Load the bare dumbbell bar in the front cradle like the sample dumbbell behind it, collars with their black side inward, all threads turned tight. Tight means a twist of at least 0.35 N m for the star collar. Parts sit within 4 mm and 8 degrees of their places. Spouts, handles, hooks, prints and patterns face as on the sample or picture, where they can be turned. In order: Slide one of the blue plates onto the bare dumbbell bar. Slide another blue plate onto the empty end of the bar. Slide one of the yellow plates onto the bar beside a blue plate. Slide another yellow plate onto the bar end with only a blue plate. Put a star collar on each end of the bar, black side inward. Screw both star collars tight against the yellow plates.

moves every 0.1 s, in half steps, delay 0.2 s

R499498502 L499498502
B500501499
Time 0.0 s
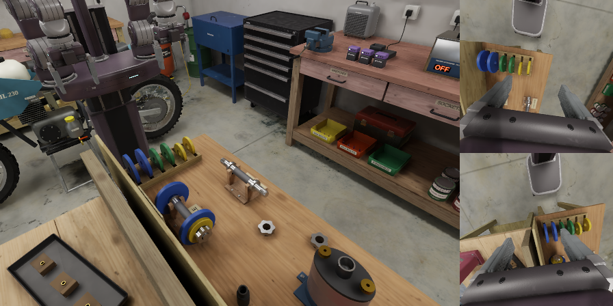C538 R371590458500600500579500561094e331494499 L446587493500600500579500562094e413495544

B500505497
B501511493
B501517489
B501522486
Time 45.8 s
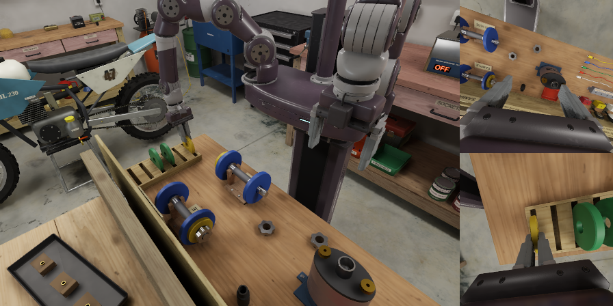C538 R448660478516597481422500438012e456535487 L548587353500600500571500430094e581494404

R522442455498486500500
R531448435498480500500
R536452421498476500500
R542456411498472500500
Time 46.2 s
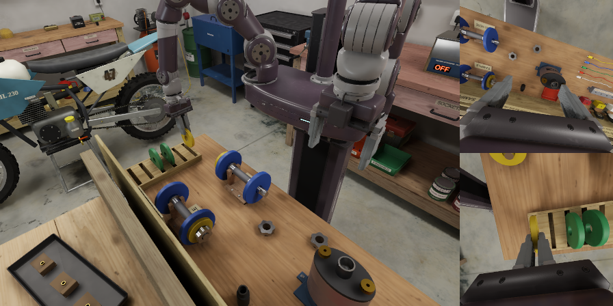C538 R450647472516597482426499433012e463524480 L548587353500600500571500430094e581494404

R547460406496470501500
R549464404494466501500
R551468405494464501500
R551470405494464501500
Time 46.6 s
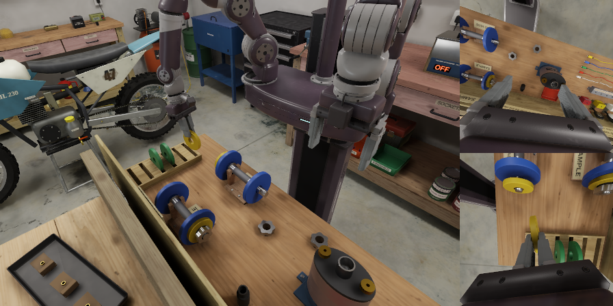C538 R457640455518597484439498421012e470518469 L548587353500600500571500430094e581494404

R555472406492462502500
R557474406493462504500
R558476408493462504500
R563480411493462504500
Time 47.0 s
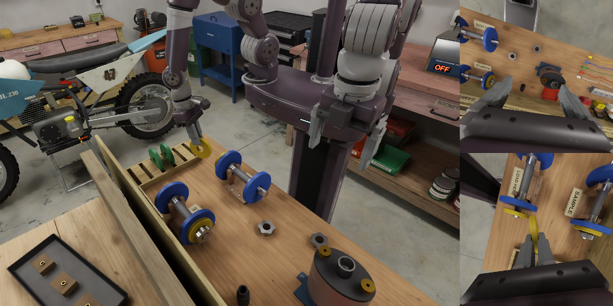C538 R469634432521597486466494406012e482514453 L548587353500600500571500430094e581494404

R565482412493462504500
R570486415493460504500
R573490418495460503500
R578500423495462503500
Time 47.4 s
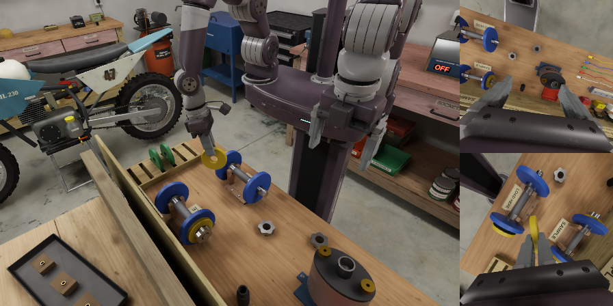C538 R481631412520597489494490401012e493514443 L549587353500600500571500430094e581494404

R581508427497462503500
R584520440499462504500
R587532452501462504500
R585548469503464503500
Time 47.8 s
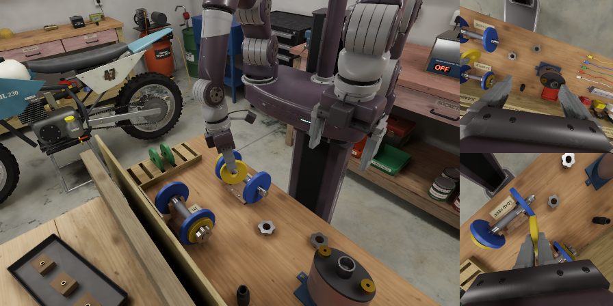C538 R497632395520598493523488403012e503518432 L549587353500600500571500430094e581494404

R578558483505466505500
R567566498506468507500
R558568509508470506500
R544562518507476504500
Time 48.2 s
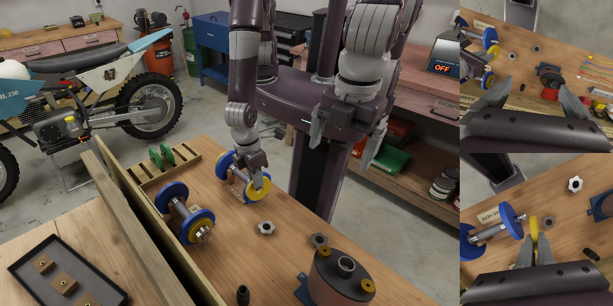C538 R513642389517599500545493411012e511525423 L549587353500600500571500430094e581494404

R528550520505482505500
R514528515503490503500
hold
hold
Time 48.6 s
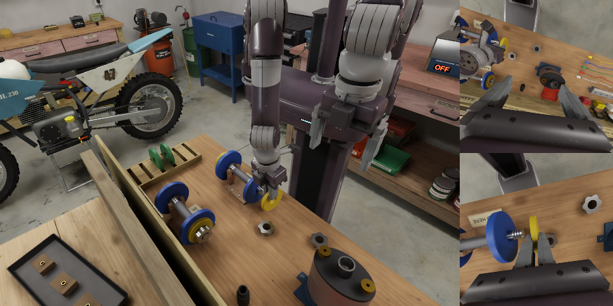C538 R523656391511599509562500421012e519536415 L549587353500600500571500430094e581494404

R499496504
hold
hold
hold
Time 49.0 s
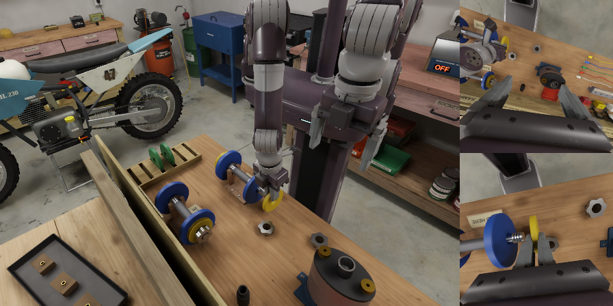C538 R523657392511599509562500422012e519536415 L549587353500600500571500430094e581494404

hold
R499496502
R497496505
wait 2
R500496502
hold
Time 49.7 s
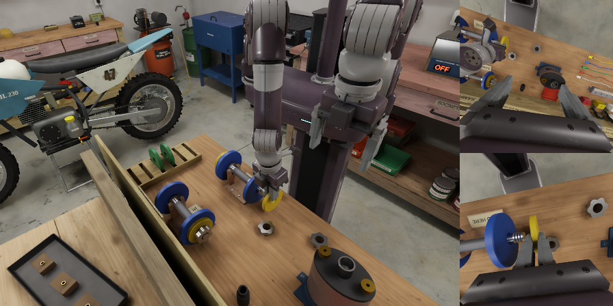C538 R523657392511599509562500422012e519536415 L549587353500600500571500430094e581494404

R499496504
R494494510
R487494515500500498500
R482494521
R481494525
R482496527
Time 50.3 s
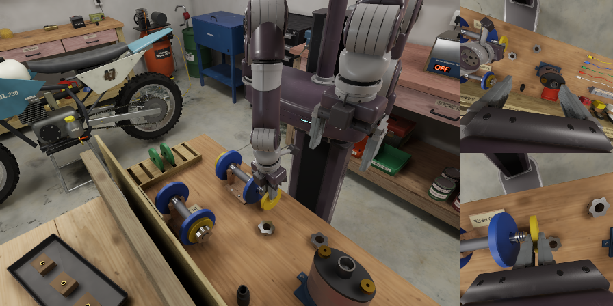C538 R521657393512599509562500422012e518536416 L549587353500600500571500430094e581494404

R483498523
R488496517
R493498512
hold
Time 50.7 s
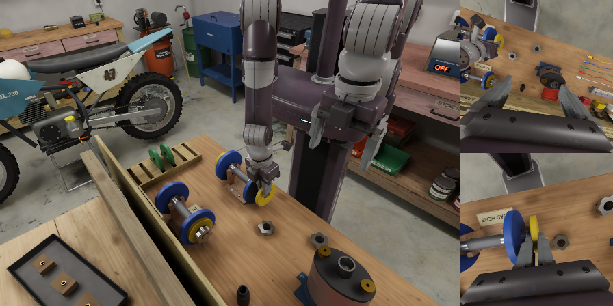C538 R517657399512599509562500422012e514534417 L549587353500600500571500430094e581494404

hold
hold
R499500504500500500510
R499500504500500500505
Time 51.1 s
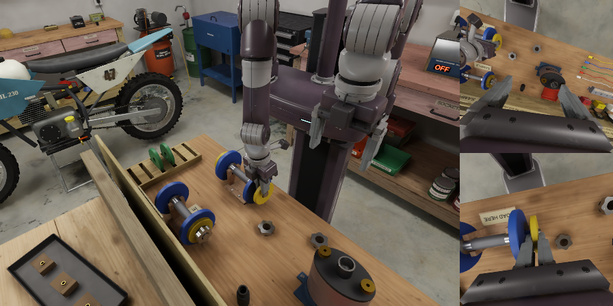C538 R517657399512599509562500422012e514534417 L549587353500600500571500430094e581494404

hold
hold
R500490502 L501510504498500500474
R498476500 L505534505496502501500
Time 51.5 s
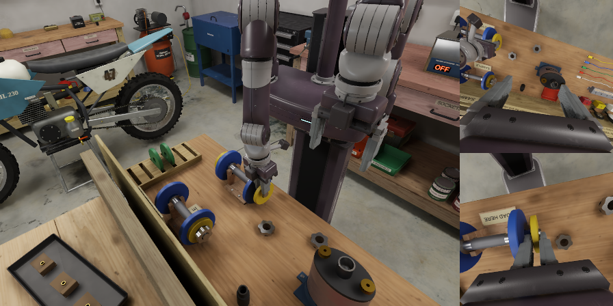C538 R517657399512599509562500422017e514534417 L549587353500600500571500430094e581494404

R496454499 L507558504494502501500
R491428496 L510576506492502502500
R491428488494498499540 L510590506491502504500
R490450476485496497540 L512600507489504505500
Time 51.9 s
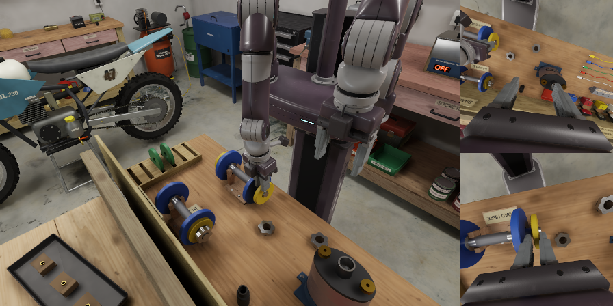C538 R516650399512599509562500422017e514527422 L550596353499600497570499429068e578496400

R491478463477496497540 L513604509485502508500e468528444
R493502454471498501515 L511606510486500510500e465536434
R494522450469498510500 L511606512486500510500
R495534448469500518500 L509606512486498512500
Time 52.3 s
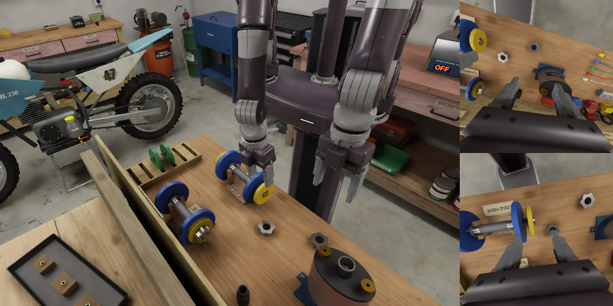C538 R514641394513599499564491423063e513522426 L552616354495599490569496428068e574500392

R499544453471502526500 L508604517487496514500
R503552460472502529500 L507604519487496515500
R506554466477504530500 L505602521485496516500
R510554475482506529500 L504600526486494518500
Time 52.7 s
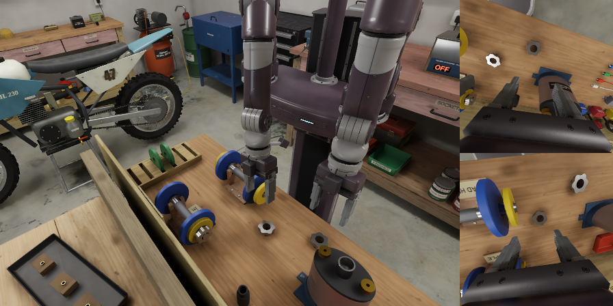C538 R512650382498597476566483427069e518530420 L554642356486597480571496430068e563520370

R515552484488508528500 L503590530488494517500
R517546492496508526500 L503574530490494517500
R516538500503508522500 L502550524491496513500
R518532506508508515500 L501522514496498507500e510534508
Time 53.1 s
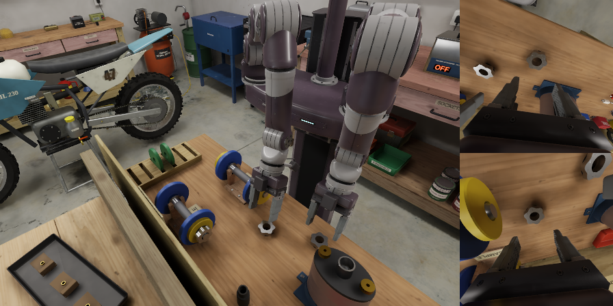C538 R514660376479592468566489426069e527540413 L554661360477593472574498432068e559540360

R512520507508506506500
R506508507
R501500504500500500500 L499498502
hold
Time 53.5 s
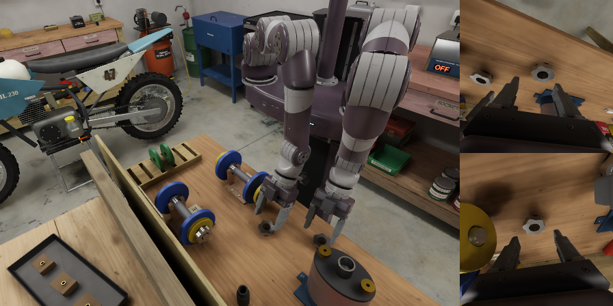C538 R517667376467591474562500422069e535548410 L555667363472591468575500434068e559551360

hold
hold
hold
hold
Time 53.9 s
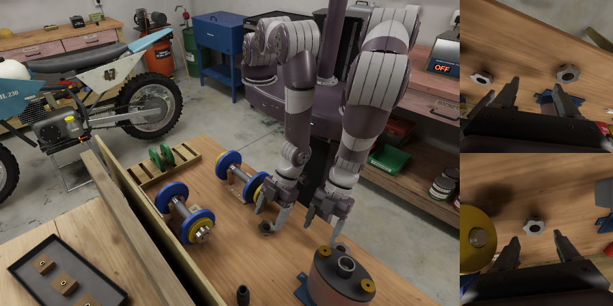C538 R517668377467591474562500422069e535548409 L554667363472591469575500434068e559550360

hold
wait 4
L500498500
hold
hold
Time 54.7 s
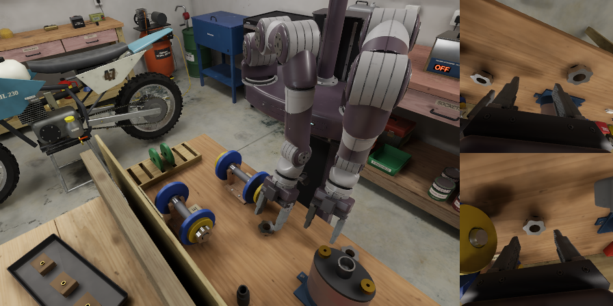C538 R517668377467591474562500422069e535548409 L555667363472591469575500434068e559550360

hold
L519496487500496500500
L542494469500490500500
L557496457500486500500
L564498458500486498500
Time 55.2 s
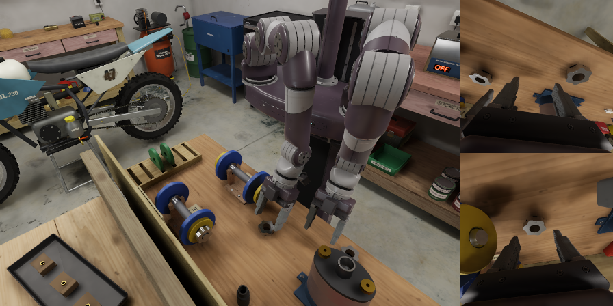C538 R517668377467591474562500422069e535548409 L556667361472591468576500435068e562550358

L564498466500488498500
L553498475500488500500
L532498488
hold
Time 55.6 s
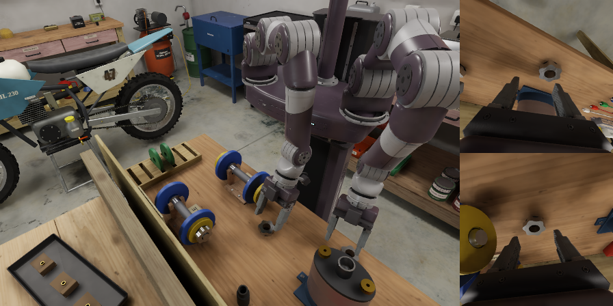C538 R517668377467591474562500422069e535548409 L571667351476591466582500443068e584548352

hold
hold
hold
R498510500 L500510502
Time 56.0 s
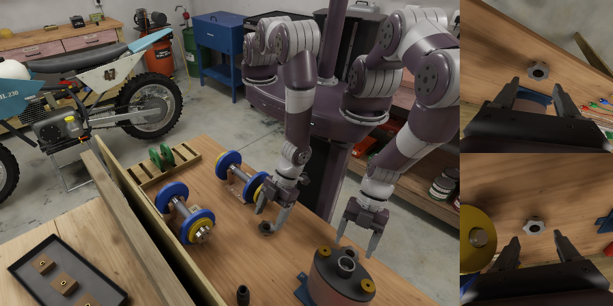C538 R517668377467591474562500422069e535548409 L573667350476591465583500445068e586548352

R494524499 L500524502
R494538499 L500538502
R494542501 L500542502
R498532500 L500532502
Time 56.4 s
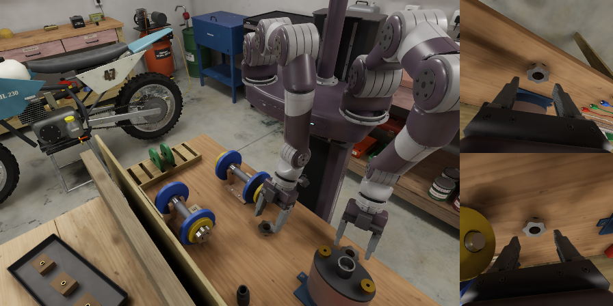C538 R517671376467591474562500422069e534553408 L573671350476591465583500445068e586553351

R500516502 L500516502
R501504504 L501506504
R499500504
hold
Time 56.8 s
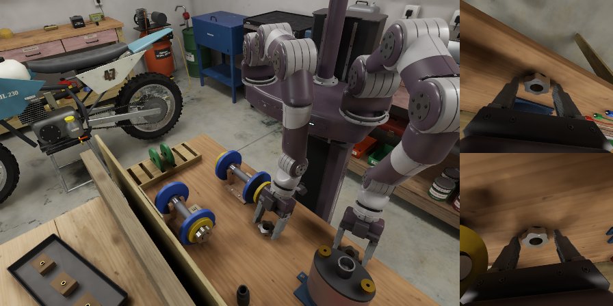C538 R516677376467591474562500422069e534557407 L573677350477591465583500445068e586559350

R500500502500500500460 L499498502498500500460
R500498502500500500460 L499498502498500500460
R501498504500500500460 L501498504500500500460
R499498502500500500490 L500498502500500500490
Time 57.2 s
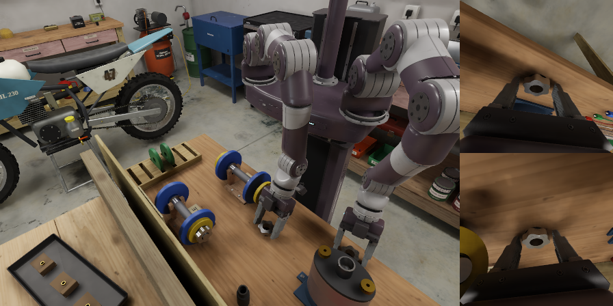C538 R516678376467591474562500422050e534557407 L573677350476590465583500445047e586559350

R500498502500500500490 L500498502500500500490
R500498502500500500490 L500498502500500500490
hold
hold
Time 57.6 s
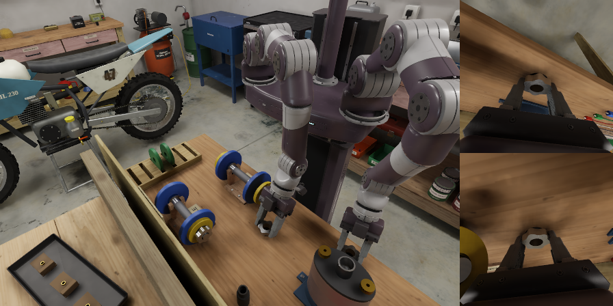C538 R516678376467591474562500422049e534557407 L573677350476591465583500445046e586559350

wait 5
R499484504 L499484502
R499468502498500500500 L499470504
R490456494492502500500 L492468510507496502500
R479452491485504499500 L483472516513492509500
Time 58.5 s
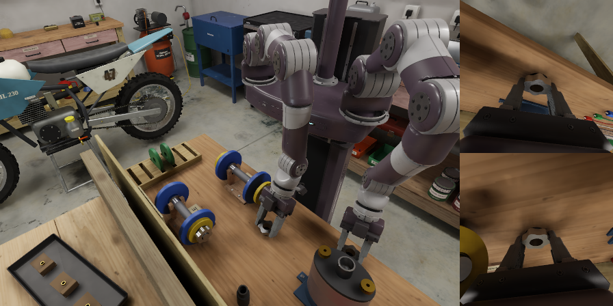C538 R516677376467591474562500422049e534556407 L573676350476591465583500445046e586558350

R465450490481506498500 L475478523520490514500
R455452494481508496500 L468482528524488515500
R447456503477510491500 L462486532527486516500
R442460514476512487500 L460488537529486518500
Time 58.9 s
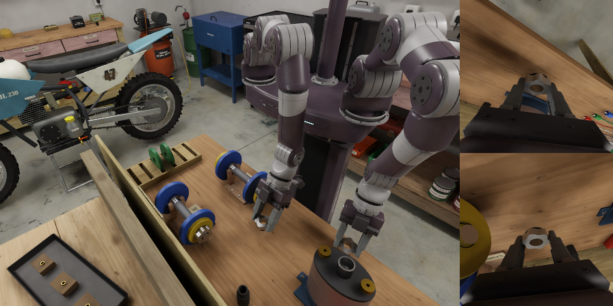C538 R511666374467588465560491420049e529546410 L569670353472592474586512451046e583549351

R440466523478512485500 L458490539533484517500
R438472532479514480500 L456490540533484517500
R438480542478516477500 L454492538532486515500
R438484548479514474500 L452494540532486515500
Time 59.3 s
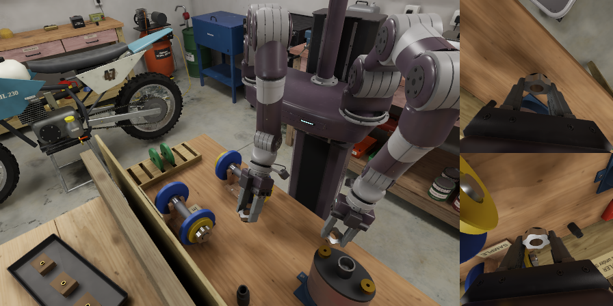C538 R498658377472584453551472419049e515540416 L561668361463593491589532466046e579547350

R437488553481512472500 L454494540534484514500
R436492557480512470500 L455494542534484512500
R439494562480512470500 L454494540533486510500
R442496568482510469500 L456494540535486510500
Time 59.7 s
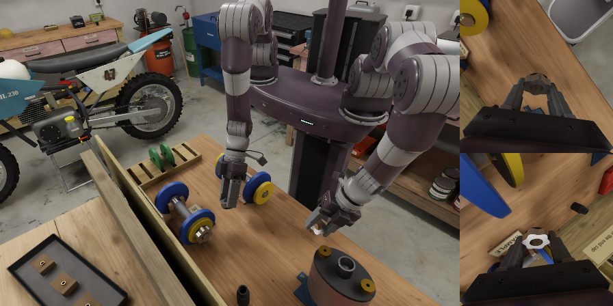C538 R485655387483580443534450420049e494540424 L551667369455589509588546486046e572549347

R445498571482510467500 L458494539535486510500
R448500574480508468500 L460494537535488510500
R453504577480508468500 L459492535537488507500
R458504580480506468500 L461494534538488505500
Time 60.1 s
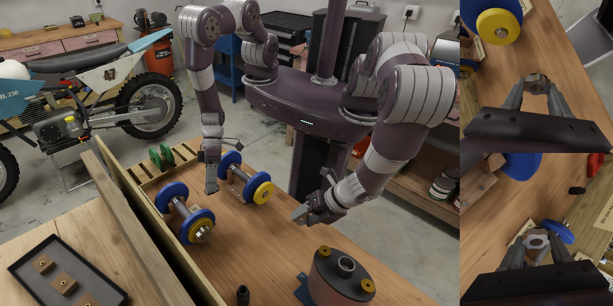C538 R473655402496573432514433427049e470544441 L541666377448581526585552508046e566553346

R465506583478506470500 L464494531536488506500
R475508584478504470500 L468492528536488506500
R487510583480504468500 L471492526538490503500
R498512583480502468500 L473492525538490503500
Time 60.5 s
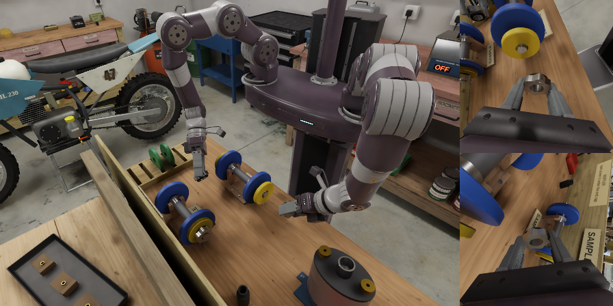C538 R465656419508560421494421439049e452554466 L533665383442570542582550529046e561558345

R515514579480500468500 L475492523537490501500
R530516573480498468500 L478492520535490502500
R544516563480498470500 L481492517533492500500
R554514553483496471500 L485492514531492501500
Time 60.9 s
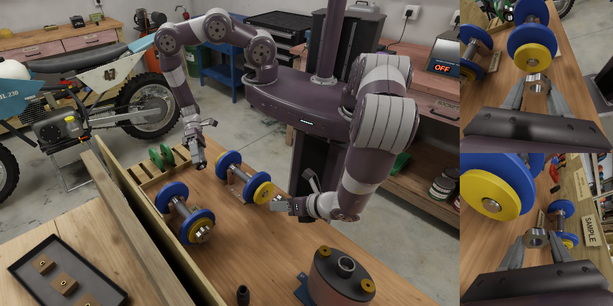C538 R466659436519543412473416453049e447567490 L527664389438556556579539548046e558565344

R555512540486496477500 L488494509527494500500
R548510527489496482500 L491496506521496501500
R530506513495496489500 L497496505511498502500
R513500503
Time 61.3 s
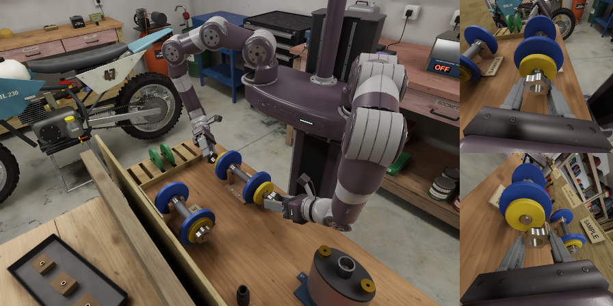C538 R477662447527527408457417464049e449580504 L523663392436543564576527558046e557571344

R504498499
hold
hold
hold
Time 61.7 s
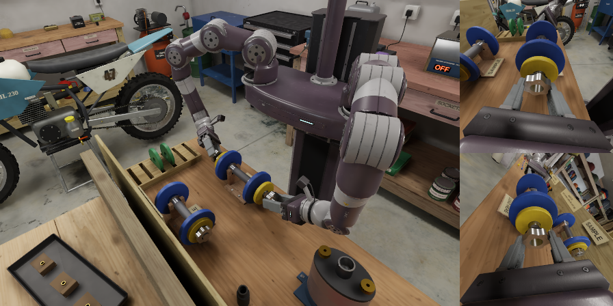C538 R479662448530525408455418464049e449580505 L523663392435541564576526560046e557571344

hold
hold
R504498499 L504498499
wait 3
R506498499498502500500 L501500504
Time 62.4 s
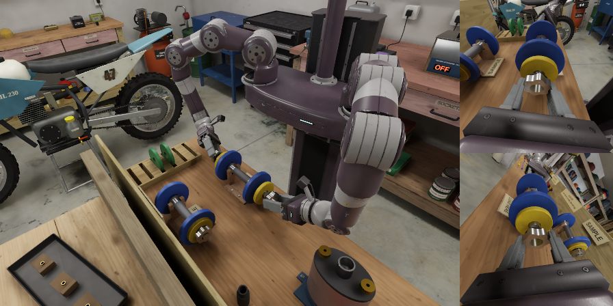C538 R479662447530525408455418464049e449580505 L523663392435541564576526560046e557571344

R511498493498502499500 L498502509500498500500
R516496488 L495502514
R519496485 L491502515
R517498486 L491500513
R512498489 L494498510
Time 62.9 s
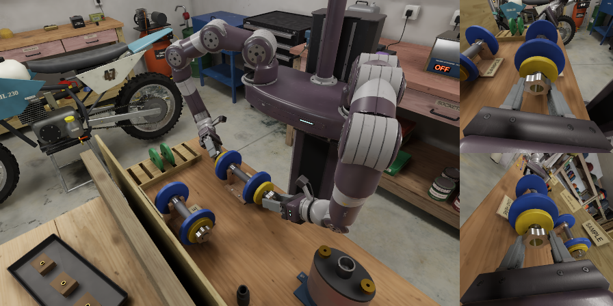C538 R481662446529523407454418465049e450581504 L522663393435541564575526560046e555572345

R509498494505500495500 L498498507495500505500
R509498494513500485490 L497498505488500517500
R507498496519500475490 L497496505481500525500
R507498496522500472490 L497496503478500528500
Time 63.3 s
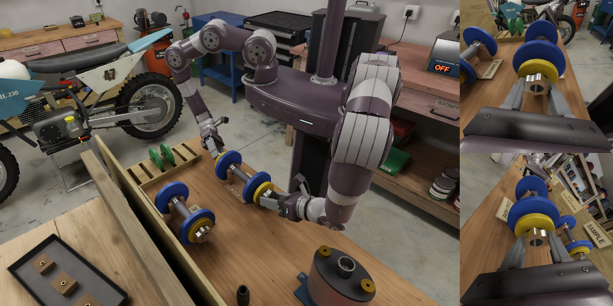C538 R483662444529524407453419464047e449581502 L521663395434541563575528560046e553572346

R507498496524500472500 L499496502478500530500
R505498497524500472500 L499496502478500530500
R506498499524500472500 L499496504478500528500
R506496499522500474500 L499496504478500528500
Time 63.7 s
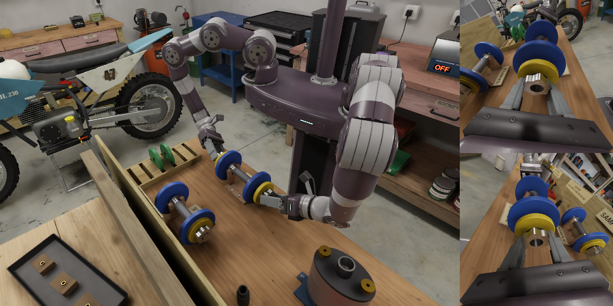C538 R483662444535533412437439452047e447576497 L521663395426536556566553553046e557577345

R505496497518500481500 L499496504485500522500
R505496497508500490500 L499496504493500512500
hold
R505496497500500500500
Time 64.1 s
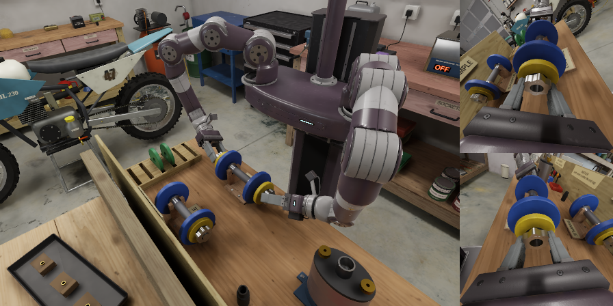C538 R483663444541538417429457445047e446573494 L520663394420531552556570545046e559580345

hold
hold
R505496497500500500518 L499498504500500500519
hold
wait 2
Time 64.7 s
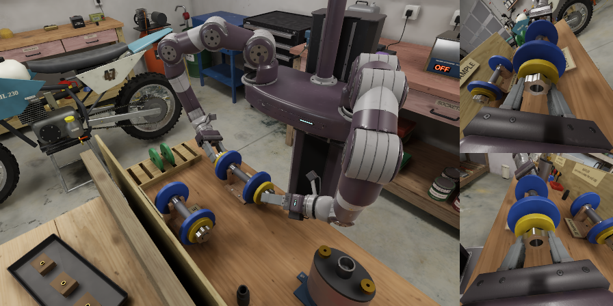C538 R483662444541538417428458445063e446573493 L520663395420531551555571544065e559580345

R494498510500498508500 L509498494506496499500
R483498523501494520500 L520498481517490492500
R478498530501492529500 L526498471521484487500
R478498528502490533500 L524498472523482484500
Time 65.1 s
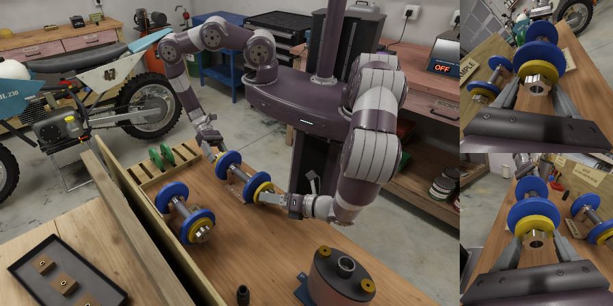C538 R482662445541540418431455444065e446570495 L521663394419530551555568548065e562580344

R479498515502490533460 L518494481525482484460
R480496501502490533460 L511486493525482484460
R483496490502490533460 L504482501523482484460
R486496487502490533475 L503482503523482484465
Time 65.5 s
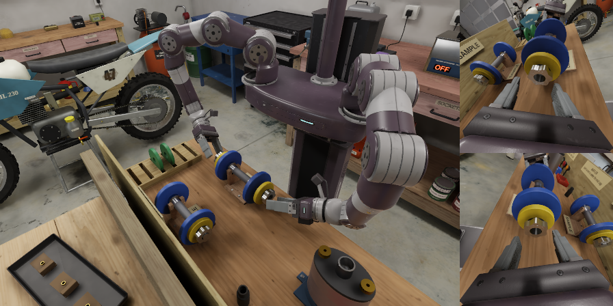C538 R477662450535550421447441439034e447564496 L525662389416531545555551566050e569579341

R493496487502490533500 L500486508523482486500
R501496487502492533500 L497490511523482486500
R503496489502494526500 L496494509518486487500
R503498495 L499496506509492494500
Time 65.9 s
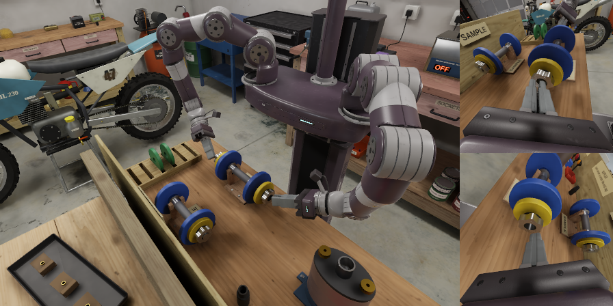C538 R475662447529559424465433434000e448559492 L525659389415533540551535579000e569576341

hold
hold
hold
R505500497 L497500505
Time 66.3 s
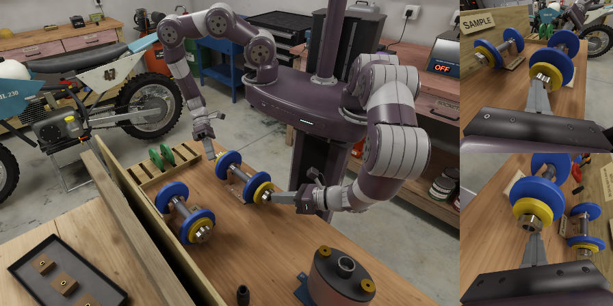C538 R475662446524563426475430433000e450557489 L524659391414535537547525585000e567576342

R507504494 L497502511
R504512493 L506508517
R502522493 L516516523
R510530498 L513530521
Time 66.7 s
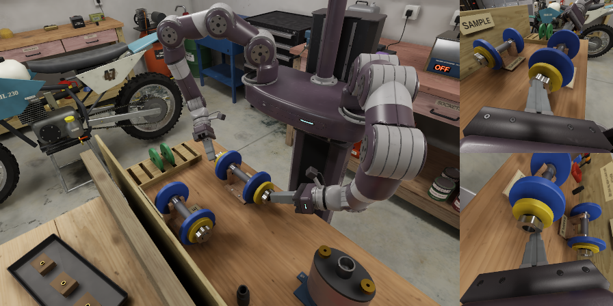C538 R475663445524563426475430433000e449558488 L525659392414535537546525585000e567577342

R517532504 L504542516
R523526511 L488544503
R530516515 L475538492
R534504521 L465522484
